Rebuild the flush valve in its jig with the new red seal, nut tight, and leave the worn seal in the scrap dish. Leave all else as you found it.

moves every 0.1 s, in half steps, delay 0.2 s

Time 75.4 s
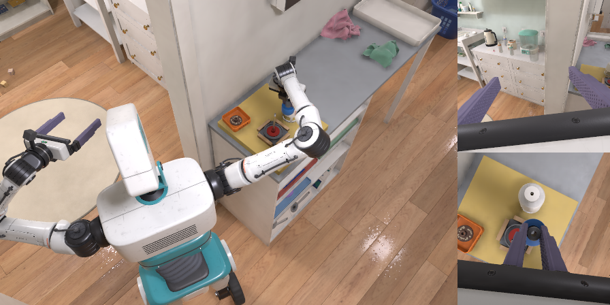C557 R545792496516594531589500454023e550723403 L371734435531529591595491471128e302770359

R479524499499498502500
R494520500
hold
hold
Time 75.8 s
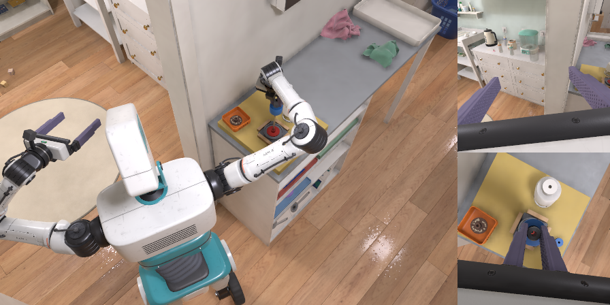C557 R537794496515594531589500455023e549722404 L371734435531529591595491471128e302770359

hold
R500506500
R500512500
R500516500
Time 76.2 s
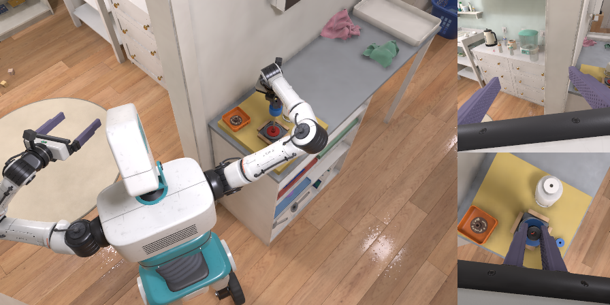C557 R537795496515594531589500455023e549722404 L371734435531529591595491471128e302770359

R500520500
R500524500
R500524500
R500514500
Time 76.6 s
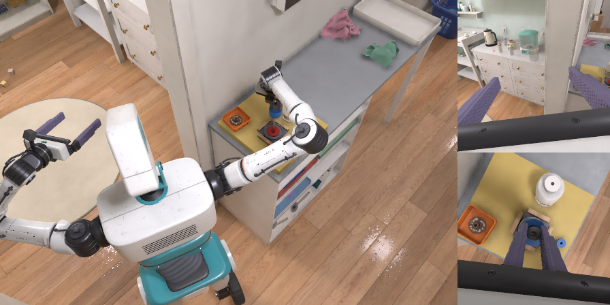C557 R537799496515594531589500455023e550723405 L371734435531529591595491471128e302770359

hold
hold
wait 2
R500516500
R500538500
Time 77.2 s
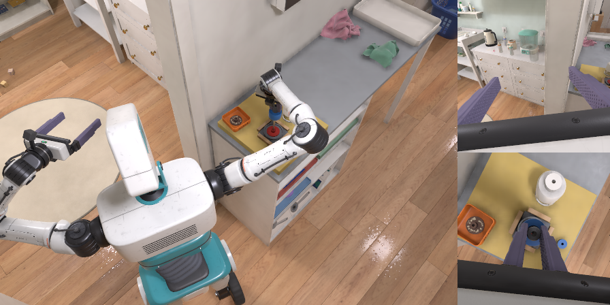C557 R537801496515594531589500455023e550723405 L371734435531529591595491471128e302770359

R500560500
R500574500
R500574500
R500564500
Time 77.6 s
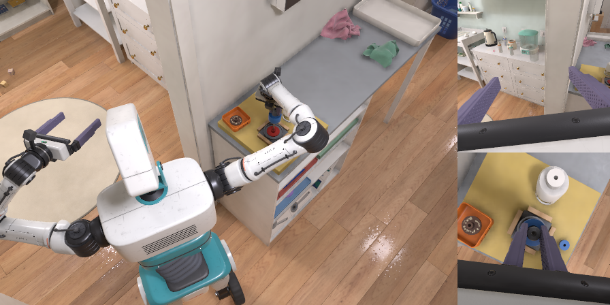C557 R537811496515594530589500455023e551726408 L371734435531529591595491471128e302770359

R500544500
R498526499
R498512499
hold
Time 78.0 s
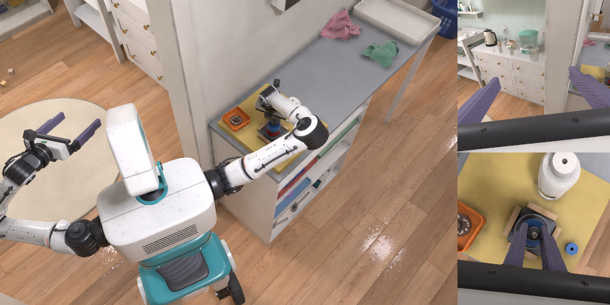C557 R537824496515594531589500455023e552728412 L371734435531529591595491471128e302770359

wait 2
R500500500500500500540
R500500500500500500540
R500500500500500500540
R500500500500500500540
R500500500500500500540
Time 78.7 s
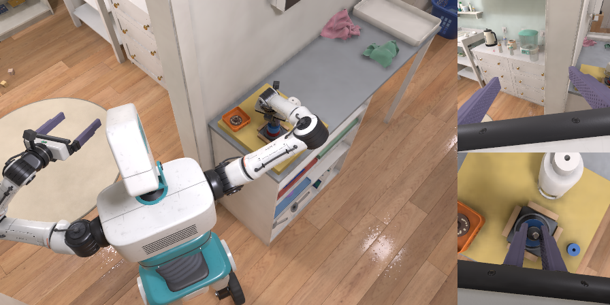C557 R537824496515594531589500455023e552728412 L371734435531529591595491471128e302770359

R500500500500500500540
R500500500500500500539
hold
hold
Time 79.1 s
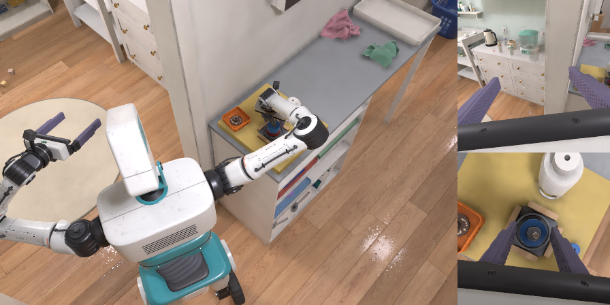C557 R537824496515594531589500455063e552728412 L371734435531529591595491471128e302770359

hold
hold
hold
R500490500
R500468500
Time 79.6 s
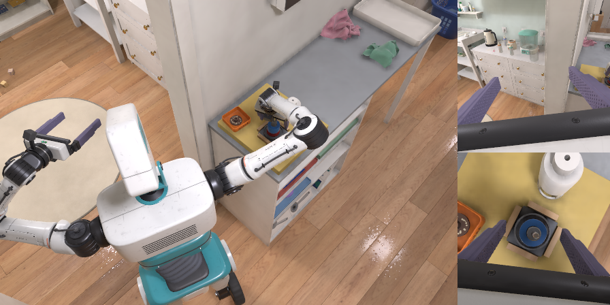C557 R537824496515594531589500455102e552728412 L371734435531529591595491471128e302770359

R502442501
R500422500
R501418503
R504428506
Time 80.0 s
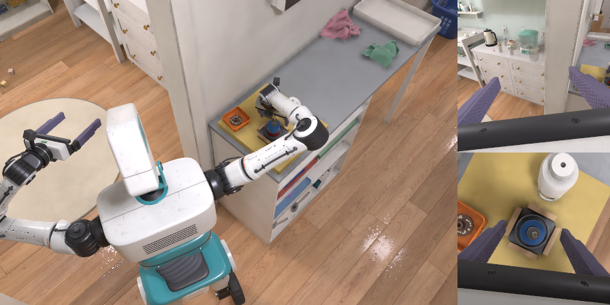C557 R537815496515594531589500455102e551725408 L371734435531529591595491471128e302770359

R520446520
R540464543
R554482561500502500500
R563498571
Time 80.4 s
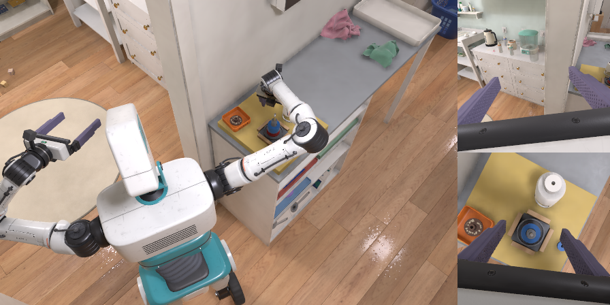C557 R541800501515594531589500455102e550725408 L371734435531529591595491471128e302770359

R563514571501502498500
R560530567503502499500
R546540553503502499500
R529542532
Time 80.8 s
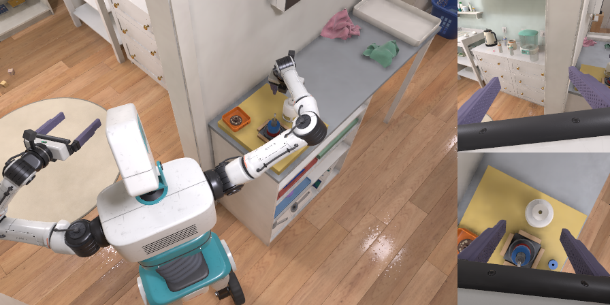C557 R553801514515594530589500454102e552732421 L371734435531529591595491471128e302770358

R513530516503502497500
R505514504
hold
hold
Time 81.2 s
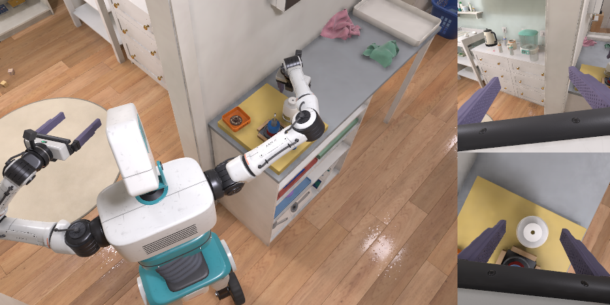C557 R559809520516594531588500453102e552736425 L371734435531529591595491471128e302770359

hold
R499524502
R499552502
R500576500
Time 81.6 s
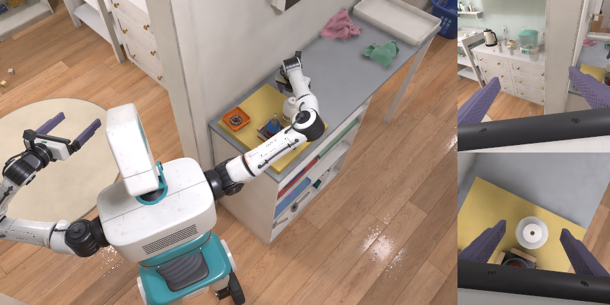C557 R558809520517593532588500453102e553737425 L371734435531529591595491471128e302770359

R498586499
R498570499
R500544500
R501522498
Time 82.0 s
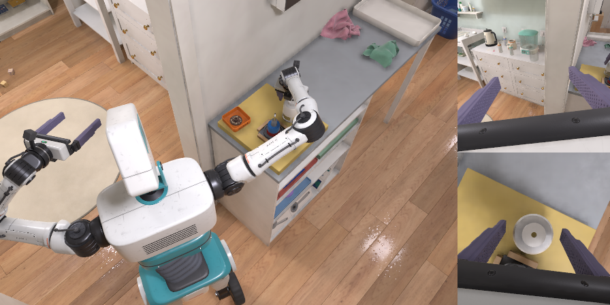C557 R558826520517594531588500453102e554742428 L371734435531529591595491471128e302770359

hold
hold
hold
hold
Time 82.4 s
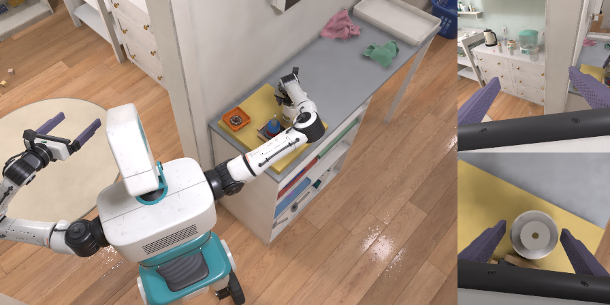C557 R558830520517593531588500453102e554743428 L371734435531529591595491471128e302770359

hold
R500500500500500500460
R500500500500500500460
R500500500500500500460
R500500500500500500460
R499500502500500500460
R500500500500500500490
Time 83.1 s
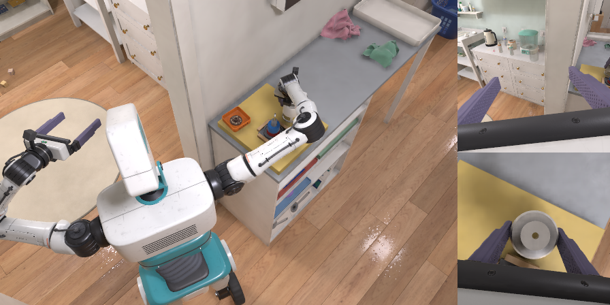C557 R558830520517593531588500453075e554743428 L371734435531529591595491471128e302770359

R500486500500500500490
R500464500500500500490
R497436497
R491412490500498500500
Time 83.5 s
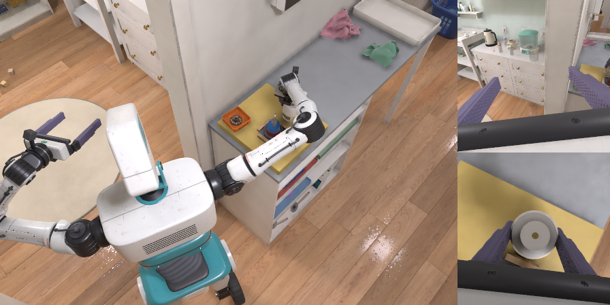C557 R558827520517593532588500453075e554742427 L371734435531529591595491471128e302770359

R484400481
R474402471
R465410461497498501500
R455416454
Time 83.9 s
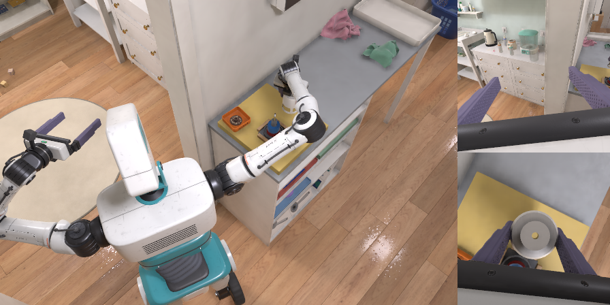C557 R554804515517593532589500454075e552732421 L371734435531529591595491471128e302770359

R448428444
R441444435500498500500
R445468437
R454496447
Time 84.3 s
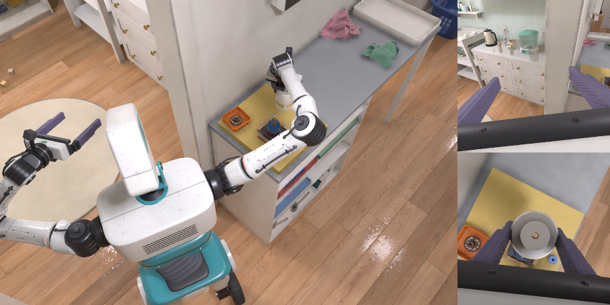C557 R544790504516593532589500455075e549723409 L371734435531529591595491471128e302770359

R470530465e517520483
R486560486e527536502
R496584499
R500596500
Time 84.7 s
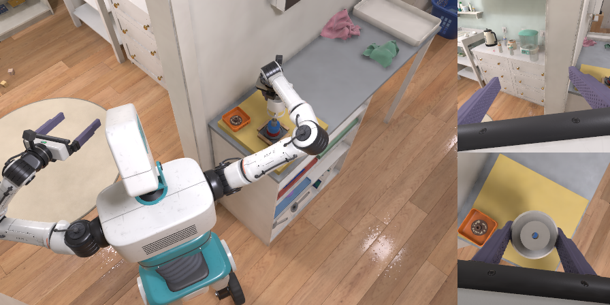C557 R537795496516593532589500455075e551726404 L371734435531529591595491470128e302770359

R498588499
R498568499
R498542499
R500518500
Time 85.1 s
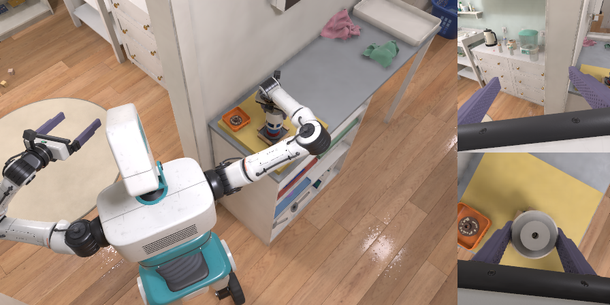C557 R537814496516594532589500455075e553729408 L371734435531529591595491470128e302770359

hold
hold
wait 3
R501498498
hold
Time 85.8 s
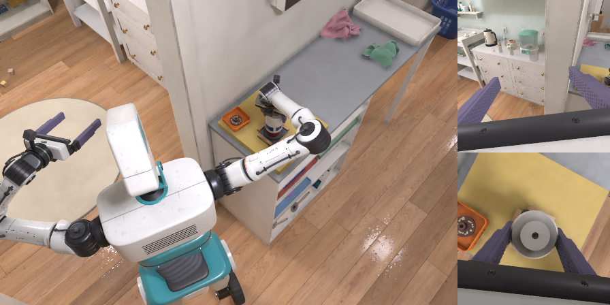C557 R537816496516593532589500455075e553730409 L371734435531529591595491471128e302770359

R500498500
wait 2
R500506500
R500512500
R498516499
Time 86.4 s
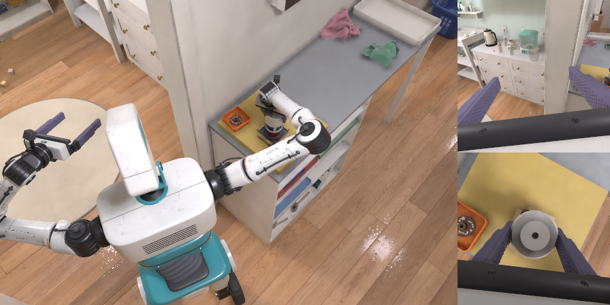C557 R537816496516593532589500455075e553730409 L371734435531529591595491471128e302770359

R499520497
R501524498
R500522500
R500514500
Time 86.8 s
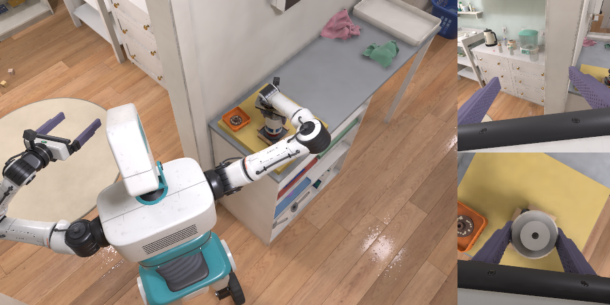C557 R537820496516593532589500455075e554731410 L371734435531529591595491471128e302770359

hold
hold
hold
R500508500
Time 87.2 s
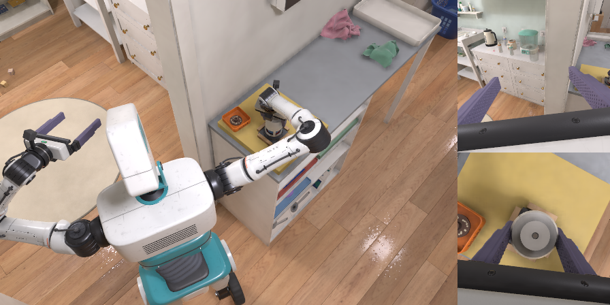C557 R537823496516594532589500455075e554731411 L371734435531529591595491471128e302770359

R500516500
R500518500
R500512500
R500506500
R500502500
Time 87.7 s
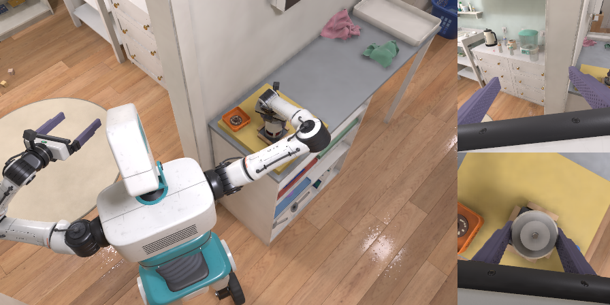C557 R537826496516593532589500455075e554732412 L371734435531529591595491471128e302770359

hold
hold
R500500500500500500517
hold
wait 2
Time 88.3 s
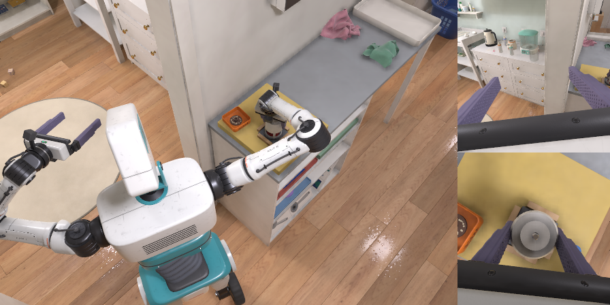C557 R537827496516593532589500455075e554732412 L371734435531529591595491471128e302770359

hold
hold
R500488500
R500464500
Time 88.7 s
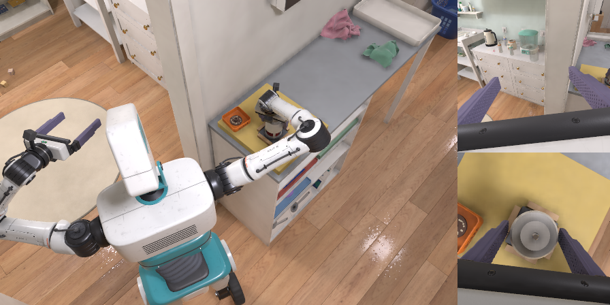C557 R537827496516593532589500455092e554732412 L371734435531529591595491471128e302770359

R500436500
R500410500
R501406498497494501500
R504416495495484502500
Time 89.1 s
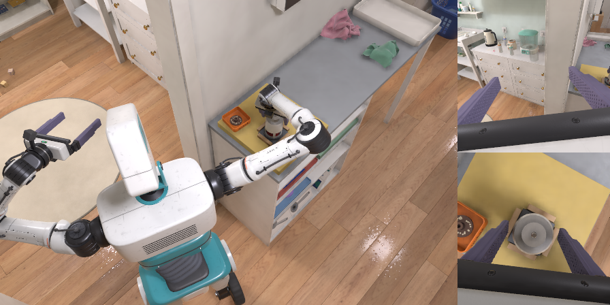C557 R537813496516593532589500455092e553729408 L371734435531529591595491471128e302770359

R513442488492476504500
R526472476490470503500
R534498466488466504500
R535516464488464504500
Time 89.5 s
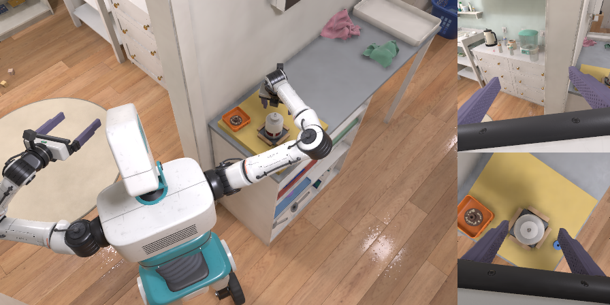C557 R540800493509595529596500471092e554730401 L371734435531529591595491470128e302770359

R532528465489464502500
R531536469487464500500
R530540471488464498500
R528542472488464498500
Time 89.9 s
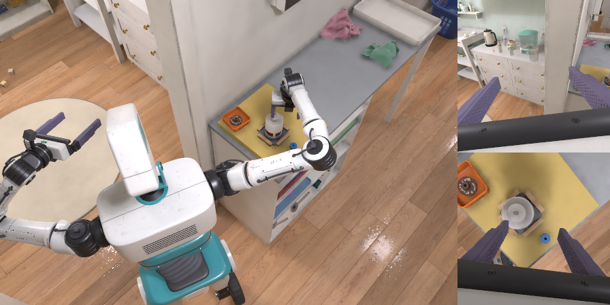C557 R547805485500598522600501498092e558735396 L371734435531529591595491470128e302770359

R527544474488466498500
R524546477488466498500
R520548480489464496500
R518550481489464496500
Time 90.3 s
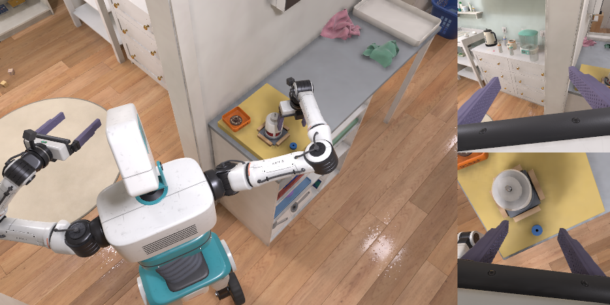C557 R553815480496599512597501525092e560739397 L371734435531529591595491470128e302770359

R514552484489466494500
R513552488489466494500
R507548492491470495500
R503538497493478495500
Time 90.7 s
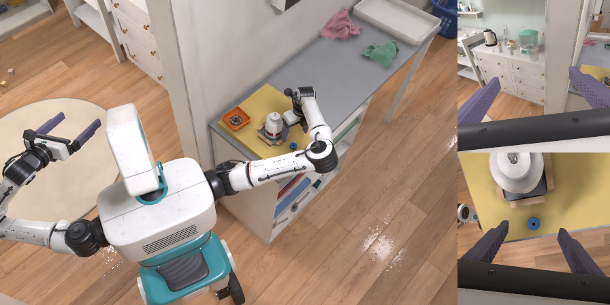C557 R557828476498600502585501553092e561742401 L371734435531529591595491470128e302770359

R501522498495486496500
R500508500
hold
R500500500
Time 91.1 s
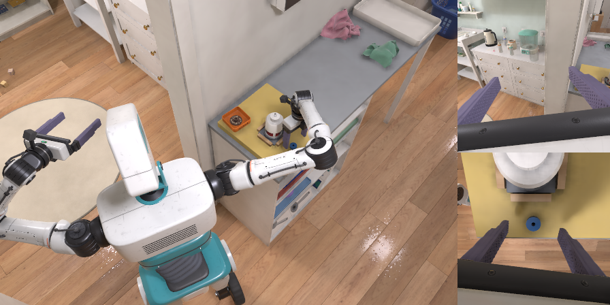C557 R557832476500600500580500560092e561744404 L371734435531529591595491471128e302770359

hold
R500512500500500500460
R500536500
R500550500
R500546500
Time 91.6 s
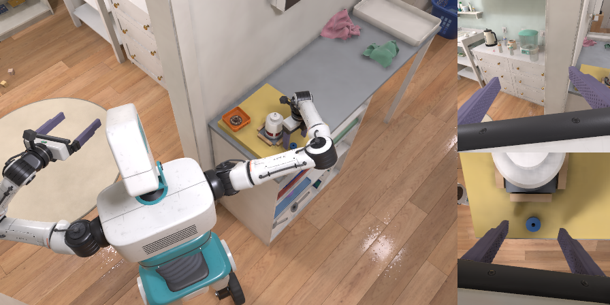C557 R557837476500600499580500560092e561745405 L371734435531529591595491471128e302770359

R500530500
R500512500
hold
R500500500
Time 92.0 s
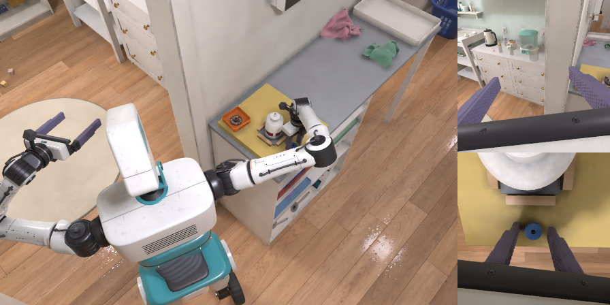C557 R557843476500600499580500560052e562746407 L371734435531529591595491471128e302770359

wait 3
R500500500500500500460
R500500500500500500460
R500500500500500500460
hold
R500500500500500500460
R500500500500500500490
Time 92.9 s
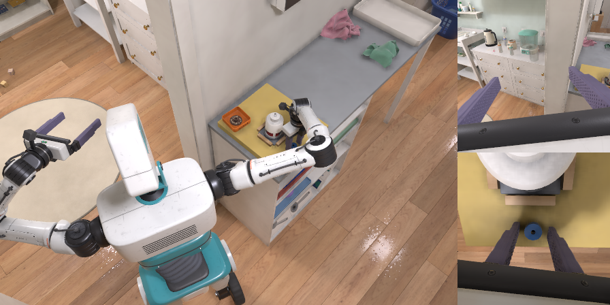C557 R557843476500600500580500560035e562746407 L371734435531529591595491471128e302770359

R500492500500496500490
R500480500500488500490
R500466500500478500500e501500485
R497454501500472500500
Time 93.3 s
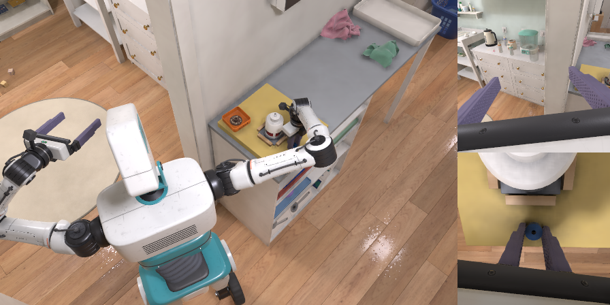C557 R557842476500600499579500562031e562746406 L371734435531529591595491471128e302770359

R493446506500466500500
R490444509500464500500
R488446510500466500500
R484446513500466500500
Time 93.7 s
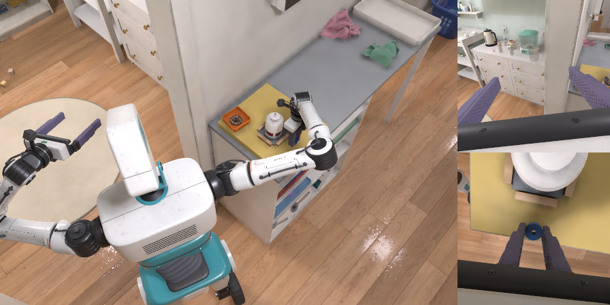C557 R556831477500600500562500578031e562745404 L371734435531529591595491471128e302770359

R482448519499464502500
R480452520497464501500
R477454521498464499500
R474454524501464498500
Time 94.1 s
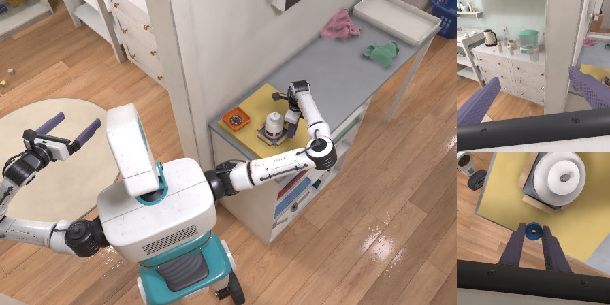C557 R553819480500600500539500592031e562746406 L371734435531529591595491471128e302770359

R471456526500466500500
R471460527500466500500
R469464531500464500500
R465466532500464500500
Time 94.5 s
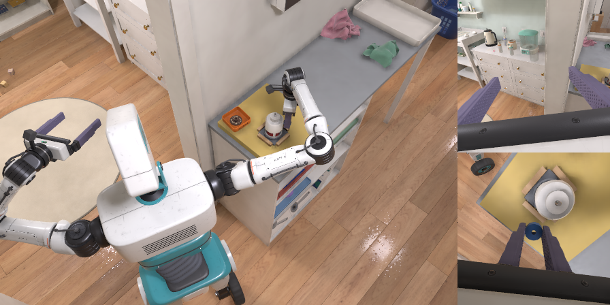C557 R547809485500600500513500599031e561749413 L371734435531529591595491471128e302770359

R465474532500466500500e491516548
R467488532500470500500e487502540
R474504524500474500500e490500526
R486516514502480501500
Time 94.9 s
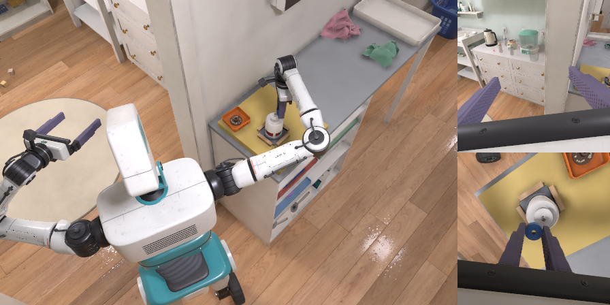C557 R539802492500600499486501599031e559753424 L371734435531529591595491471128e302770359

R496516505502486501500
R498508499
hold
R500500500
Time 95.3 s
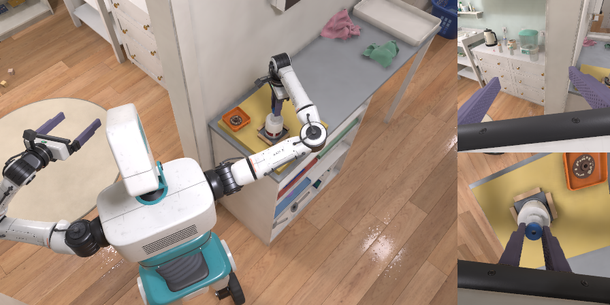C557 R536805495500600500473500596031e559753425 L371734435531529591595491471128e302770359

hold
hold
R500504500
R500508500
R500512500
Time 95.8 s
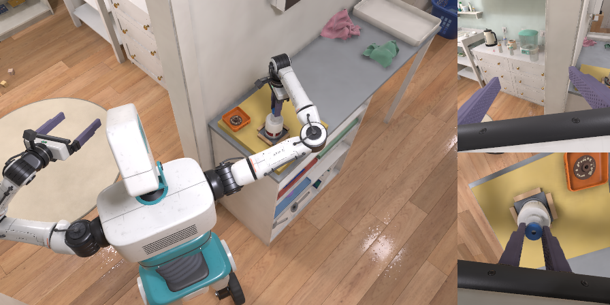C557 R536805495500600500473500596031e559753425 L371734435531529591595491471128e302770359

R500516500
R500518500
R500518500
R500512500
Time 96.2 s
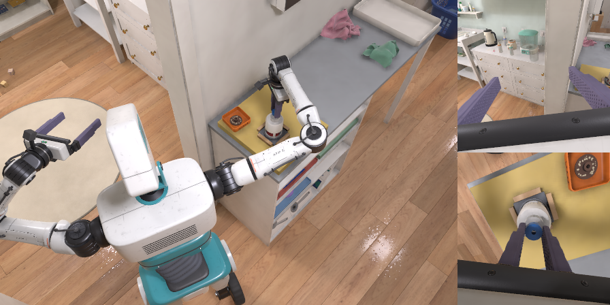C557 R536808495500600500473500596031e559753424 L371734435531529591595491471128e302770359

hold
hold
hold
R502500501500546500500
R502500501500592500500
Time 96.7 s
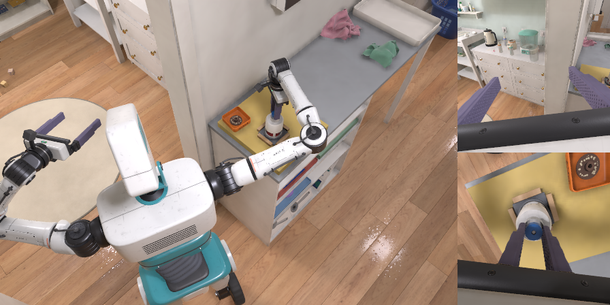C557 R536810495500600500473500596031e559753424 L371734435531529591595491471128e302770359

R500500500500608500500
R500500500500608500500
R500500500500608500500
R500500500500608500500
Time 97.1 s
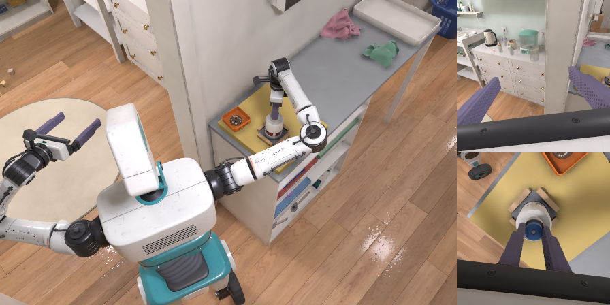C557 R536810495500600499546501589031e559751424 L371734435531529591595491471128e302770359

R500500500500608500500
R500500500500608500500
R500500500501608498500e496482494
R500500500501608498500
